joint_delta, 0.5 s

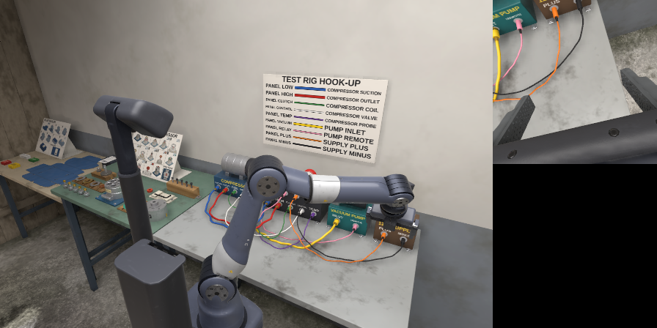R joints 59 28 65 27 72 -64, 420 -412 1061, 50 0 -86, 0 -100 0, 110. Torso joints 410. Base. Camera -466 -441 1643, 77 49 -41, 52 -85 -3

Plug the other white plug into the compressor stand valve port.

done
